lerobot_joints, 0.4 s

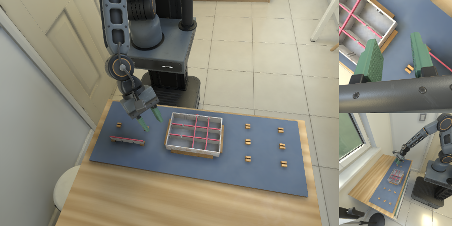R joints -12 21 116 -119 -26 -89, 526 170 136, 38 47 -80, 76 -65 -3, 40. Torso joints 419. Base. Camera 809 346 684, -50 -20 -84, -23 97 -9
{"j1.pos": -11.6, "j2.pos": 20.6, "j3.pos": 115.6, "j4.pos": -119.1, "j5.pos": -26.2, "j6.pos": -89.0, "grip.pos": 43, "t1.pos": 419.0, "forward.pos": 0.0, "left.pos": 0.0, "turn_left.pos": 0.0}

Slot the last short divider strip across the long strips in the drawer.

{"j1.pos": 3.0, "j2.pos": 30.5, "j3.pos": 101.0, "j4.pos": -127.4, "j5.pos": -58.0, "j6.pos": -114.4, "grip.pos": 43, "t1.pos": 419.0, "forward.pos": 0.1, "left.pos": 0.0, "turn_left.pos": 0.0}
